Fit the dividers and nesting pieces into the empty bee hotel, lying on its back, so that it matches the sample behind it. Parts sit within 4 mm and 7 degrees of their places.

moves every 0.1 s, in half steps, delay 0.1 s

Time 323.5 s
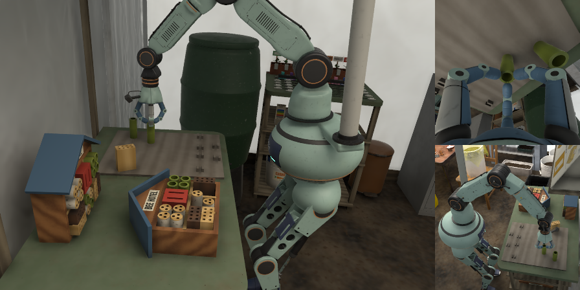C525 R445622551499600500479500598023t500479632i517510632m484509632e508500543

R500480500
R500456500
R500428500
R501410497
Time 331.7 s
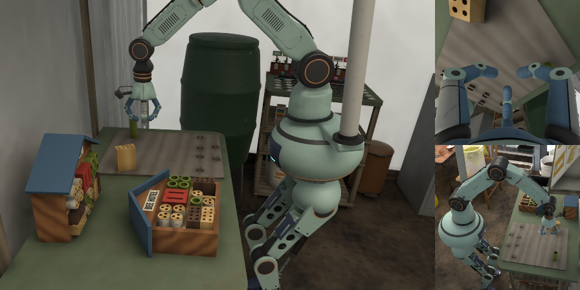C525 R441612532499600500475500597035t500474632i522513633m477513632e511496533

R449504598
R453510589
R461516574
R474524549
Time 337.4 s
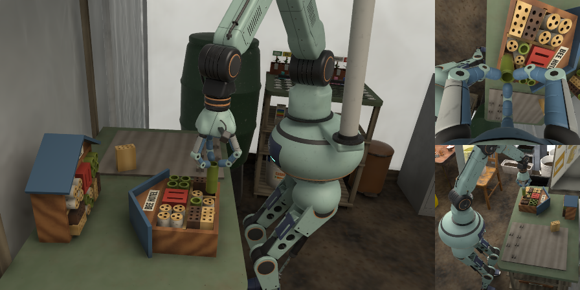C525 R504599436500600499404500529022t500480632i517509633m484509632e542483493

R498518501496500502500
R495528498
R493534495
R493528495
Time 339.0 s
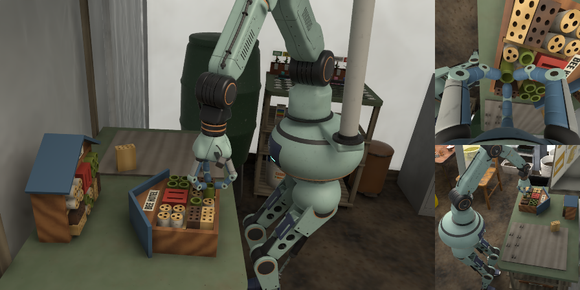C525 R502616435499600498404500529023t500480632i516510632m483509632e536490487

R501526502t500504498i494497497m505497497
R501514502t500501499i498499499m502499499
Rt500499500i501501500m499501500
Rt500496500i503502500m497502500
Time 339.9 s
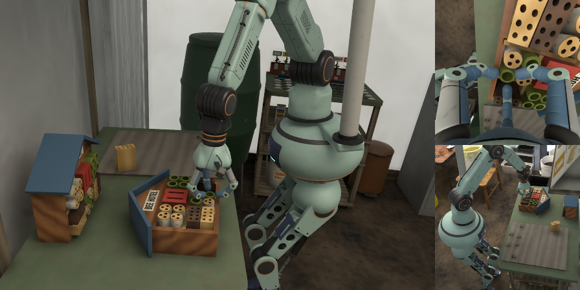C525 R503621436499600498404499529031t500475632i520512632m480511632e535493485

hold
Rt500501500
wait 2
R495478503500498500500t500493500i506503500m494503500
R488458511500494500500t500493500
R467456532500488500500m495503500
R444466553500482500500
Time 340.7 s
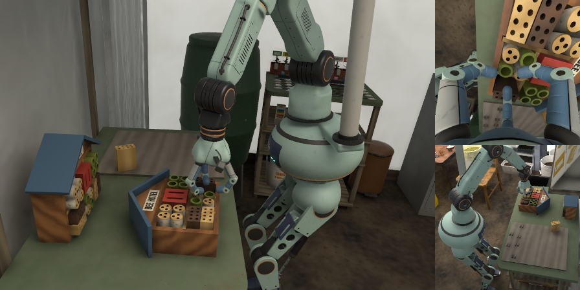C525 R501617437499600498404499527040t500471632i524514632m476514632e535491487

R429480568500478500500
R425492572502478499500
R423498573503478501500
R421500574501476502500
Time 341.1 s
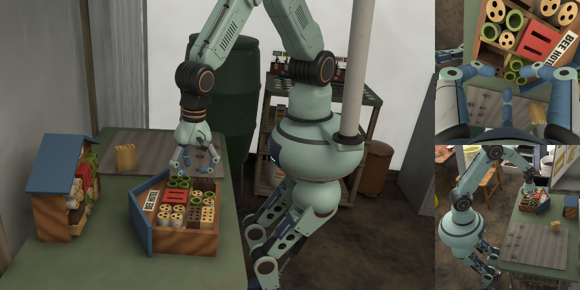C525 R488612450499600498401500513045t500469632i526515633m474515632e531488496

R421500574501474502500
R423500573503474501500
R424502575503472501500
R422500576501472502500
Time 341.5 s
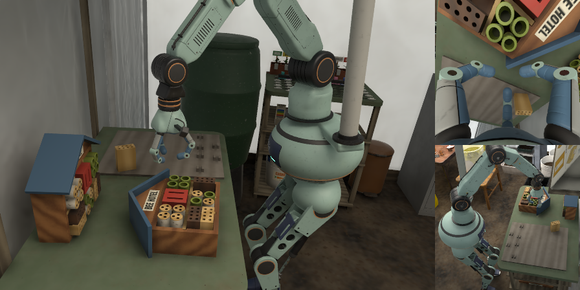C525 R471612466499600498400499494045t500469632i526515633m474515632e524490503

R423500573501474502500
R421500574503476501500
R421502574502476499500
R426504571500476500500
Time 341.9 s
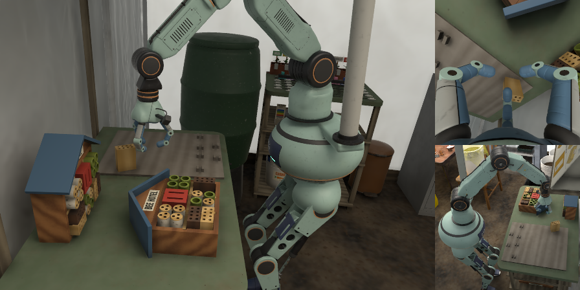C525 R453612483499600499403499474045t500469632i526515633m474515632e516495511

R433510566501478502500
R444518553501482502500
R464526534503486501500
R481528516501492502500
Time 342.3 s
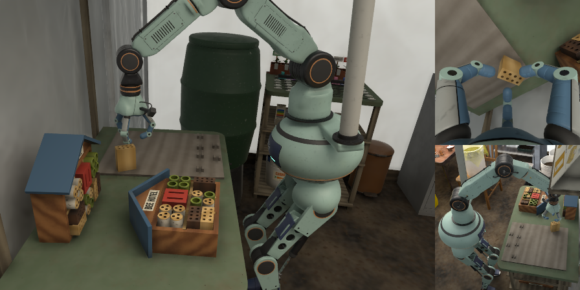C525 R439614497500600499409499459045t500469632i526515633m474515632e508502517

R492516506501496502500
R499506503
hold
hold
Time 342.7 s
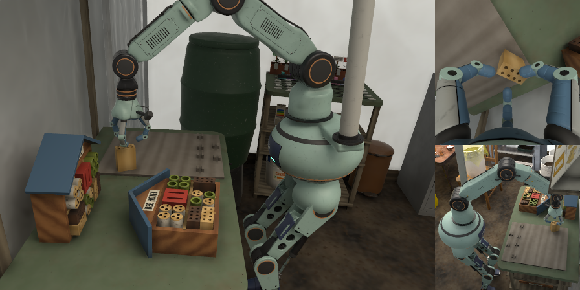C525 R436618500499600500411499455045t500469632i526515633m474515633e506506517

R499518498
R499534498t500503500i496497500m504498500
R500528500
Ri496498500m504498500
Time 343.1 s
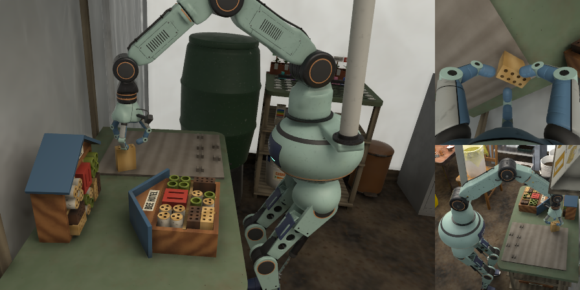C525 R436621499499600500411499455043t500470632i526515633m474515632e505508517

Rt500505500i496498500m504498500
Ri496498500m504498500
Rt500504500i496498500m504497500
Rt500503500i500501500m499500500
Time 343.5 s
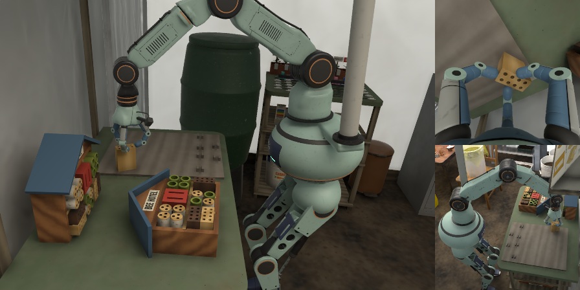C525 R436622499499600500411499455033t500475632i521512633m479512633e504508517

Rt500499500i497499499m502499499
Rt500501499i495497497m505498497
Rt500503497i492495495m509496495
R500498500
R500480500i491496495
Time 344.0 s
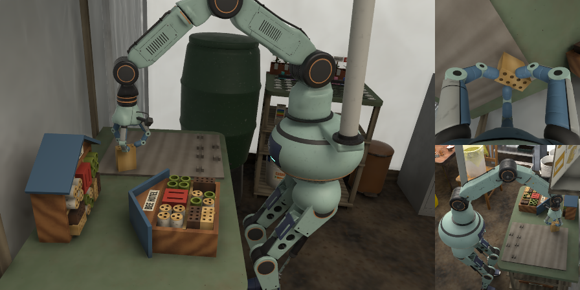C525 R436622499499600500411499455032t500476632i521511633m479511633e504508517

R500456500t500503499
R499428498
R503410496
R511408490500502500500i491497496
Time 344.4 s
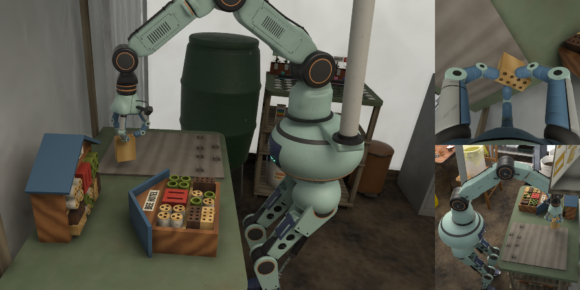C525 R436611499499600500411499455031t500476632i521511633m479511633e507503518

R526422480500504500500
R548446462500508500500
R569464442500514500500
R582484431499518498500i491498495
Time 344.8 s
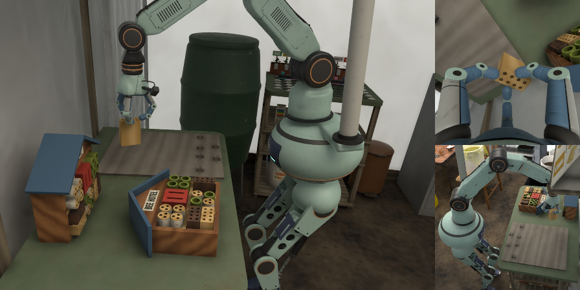C525 R444596493498600500409498459031t500476632i521511633m479511633e516493517

R583496430499518498500
R583500430499520498500
R582498431499522498500
R583498430499522498500
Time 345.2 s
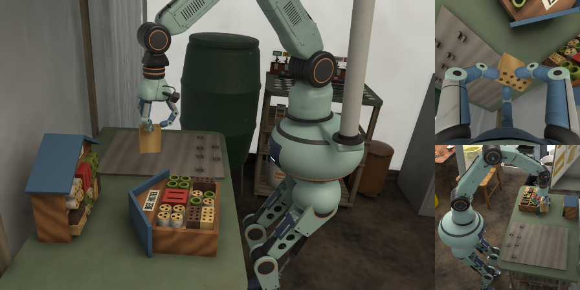C525 R462595478499600500404499473031t500476632i521511633m479511633e526485512

R585500429500522500500
R583500430500522500500m509498495
R582500431499522498500
R582500431499520498500
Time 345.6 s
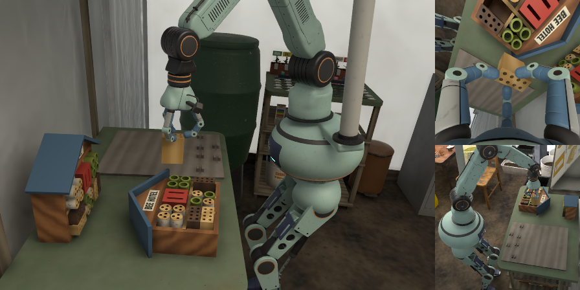C525 R481595462498600500401498490031t500476632i521511633m479511633e535480507

R581502434499518498500
R573504440499514498500i490498495
R559508449499510498500m510497495
R541514466
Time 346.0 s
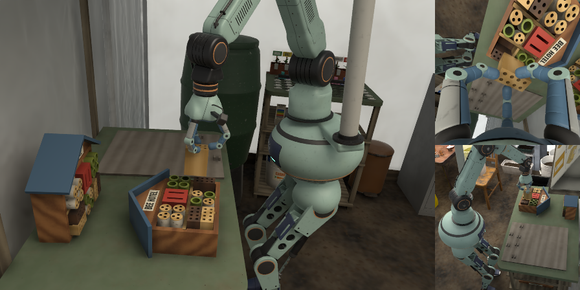C525 R498595448499600500400499502031t500477632i521511633m479511633e541479501

R524518481
R510518493m510498495
R503514496t500502499
R500506500
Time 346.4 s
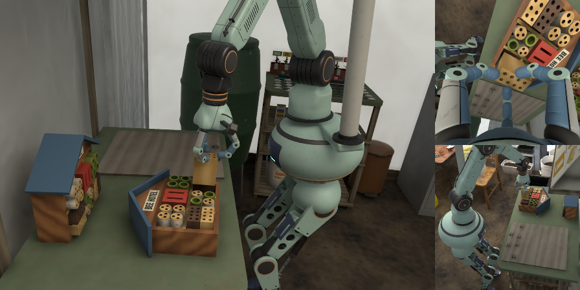C525 R502599444500600500400500504031t500477632i521511633m479512633e542480498

hold
hold
hold
R500508500499502498500
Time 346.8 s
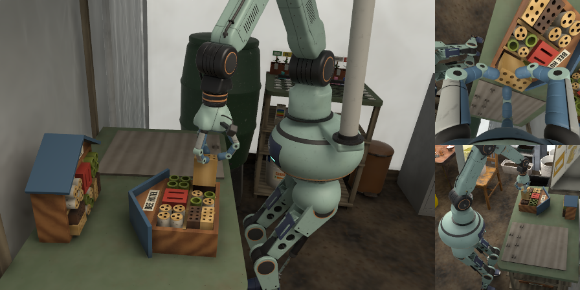C525 R502600444500600500400500503031t500477632i521511633m479512633e542480497

R498518501
R499530503499502498500
R499534507
R500526504
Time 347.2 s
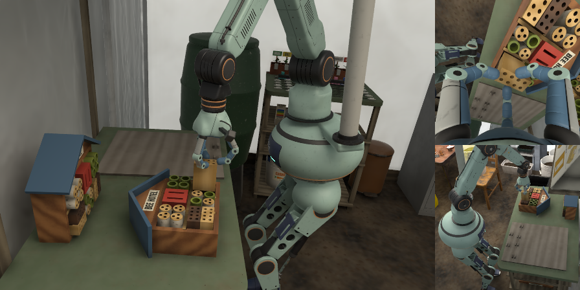C525 R502604445501600499400501505031t500477632i521511633m479512633e540482496

R499516503
R500514500
R500512500
R500508500t500501500
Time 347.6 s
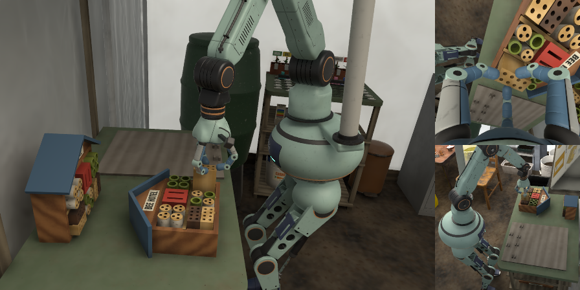C525 R502608445501600499400501505031t500477632i521511633m479512633e538484495

R500502500
Ri490498494
hold
R500504500
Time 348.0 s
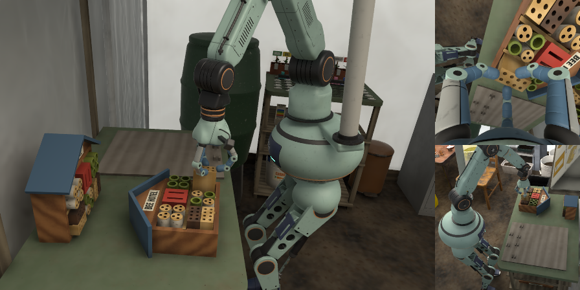C525 R502609445501600499400501505031t500477632i521511633m479511633e538484494

R500526500
R499550498
R499554498
R499544498i492499496m508499496
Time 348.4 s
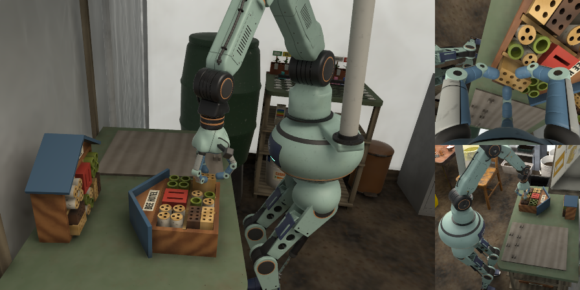C525 R502616445501600499400501505031t500476632i521511633m479511633e536487492

R500524500t500501500i497499499m503500499
Rt500499500i501501500m499500500
Rt500496500i503502500m497502500
hold
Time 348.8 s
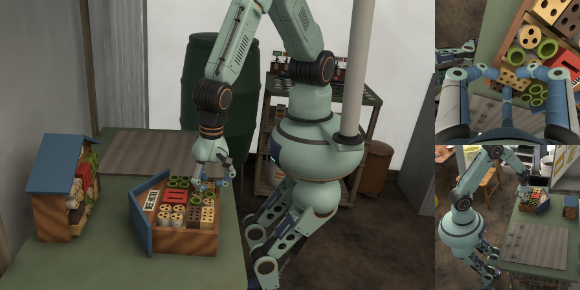C525 R502621445501600499400501505032t500476632i521511633m478512633e534490489

Ri503502500
hold
Rt500499501
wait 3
R500474500t500495503i510506508m490506508
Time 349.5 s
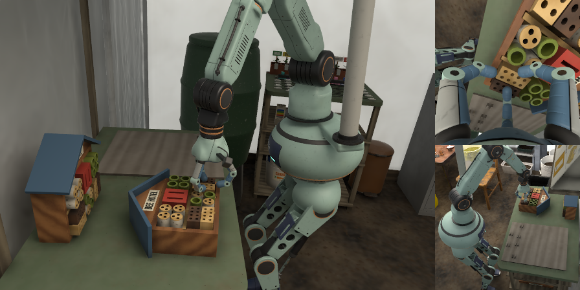C525 R502620445501600499400501505040t500472633i524513633m476513633e534490489

R500446500t500488511i516510514m484510514
R494422496t500482513i514509512m486509512
R484406490501502502500i508505506m492505506
R470400481501504502500
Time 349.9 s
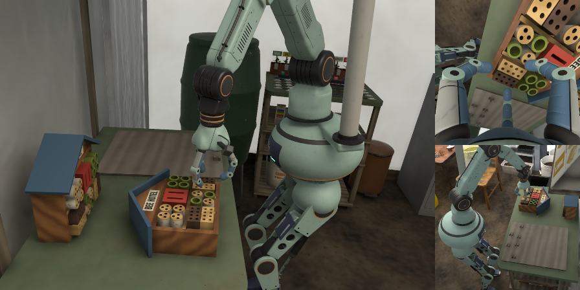C525 R501610445501600499400501505069t500460643i538522645m462522645e537485493

R459406476502504499500
R452416473502504499500
R455432474501504502500
R465452480
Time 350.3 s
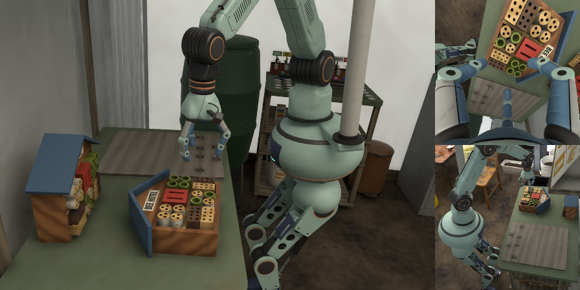C525 R493589440500600499400500508077t500453647i541523646m460523646e540481497

R476466488500502500500
R487482493500502500500
hold
hold
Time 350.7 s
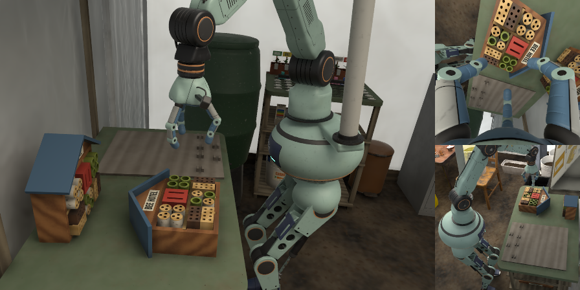C525 R488582437500600500400500510077t500453647i541523646m459523646e539482497

hold
hold
hold
hold
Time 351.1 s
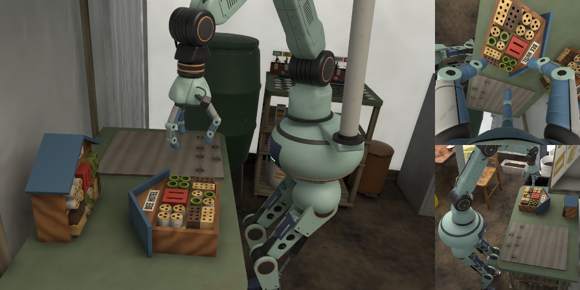C525 R488582437500600500400500510077t500453647i541523646m459523646e539482497

hold
hold
hold
hold
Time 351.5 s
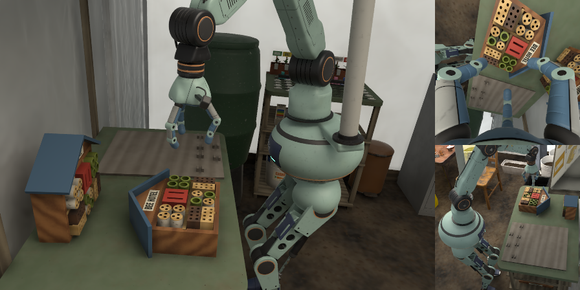C525 R488582437500600500400500510077t500453647i541523646m459523646e539482497

done
